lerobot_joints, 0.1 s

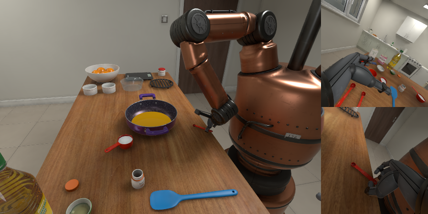R joints 25 73 6 124 103 -54 69, 175 -248 18, -2 -28 -96, -99 -12 5, 15, tips 14 20 91, 14 59 91, 5 37 62, -8 34 56. L joints 22 68 4 86 93 57 -81, 575 71 210, -5 -98 -18, -100 5 0, 81, tips 13 10 103, 18 -89 104, 3 -89 105, -11 -90 102. Torso joints 211. Camera 853 -67 501, -73 -48 -49, -56 83 2
{"right_j1.pos": 25.2, "right_j2.pos": 73.5, "right_j3.pos": 6.1, "right_j4.pos": 124.1, "right_j5.pos": 102.8, "right_j6.pos": -53.8, "right_j7.pos": 69.0, "right_grip.pos": 19, "right_thumb_x.pos": 14.0, "right_thumb_y.pos": 20.1, "right_thumb_z.pos": 90.7, "right_index_x.pos": 14.0, "right_index_y.pos": 58.6, "right_index_z.pos": 91.4, "right_middle_x.pos": 5.2, "right_middle_y.pos": 36.7, "right_middle_z.pos": 62.3, "right_ring_x.pos": -8.4, "right_ring_y.pos": 33.9, "right_ring_z.pos": 55.6, "left_j1.pos": 22.2, "left_j2.pos": 68.1, "left_j3.pos": 4.4, "left_j4.pos": 86.0, "left_j5.pos": 92.9, "left_j6.pos": 56.8, "left_j7.pos": -80.7, "left_grip.pos": 100, "left_thumb_x.pos": 12.6, "left_thumb_y.pos": 10.3, "left_thumb_z.pos": 103.3, "left_index_x.pos": 17.8, "left_index_y.pos": -89.0, "left_index_z.pos": 104.3, "left_middle_x.pos": 3.3, "left_middle_y.pos": -89.5, "left_middle_z.pos": 105.3, "left_ring_x.pos": -10.6, "left_ring_y.pos": -90.1, "left_ring_z.pos": 102.1, "t1.pos": 211.0}

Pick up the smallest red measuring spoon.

{"right_j1.pos": 25.8, "right_j2.pos": 74.0, "right_j3.pos": 6.0, "right_j4.pos": 123.2, "right_j5.pos": 102.8, "right_j6.pos": -53.3, "right_j7.pos": 67.9, "right_grip.pos": 18, "right_thumb_x.pos": 14.1, "right_thumb_y.pos": 20.5, "right_thumb_z.pos": 89.9, "right_index_x.pos": 13.4, "right_index_y.pos": 59.3, "right_index_z.pos": 91.8, "right_middle_x.pos": 4.7, "right_middle_y.pos": 36.7, "right_middle_z.pos": 61.7, "right_ring_x.pos": -8.4, "right_ring_y.pos": 33.9, "right_ring_z.pos": 54.9, "left_j1.pos": 22.2, "left_j2.pos": 68.1, "left_j3.pos": 4.4, "left_j4.pos": 86.0, "left_j5.pos": 92.8, "left_j6.pos": 56.8, "left_j7.pos": -80.6, "left_grip.pos": 100, "left_thumb_x.pos": 12.6, "left_thumb_y.pos": 10.3, "left_thumb_z.pos": 103.3, "left_index_x.pos": 17.8, "left_index_y.pos": -89.0, "left_index_z.pos": 104.3, "left_middle_x.pos": 3.3, "left_middle_y.pos": -89.5, "left_middle_z.pos": 105.3, "left_ring_x.pos": -10.6, "left_ring_y.pos": -90.1, "left_ring_z.pos": 102.1, "t1.pos": 210.9}
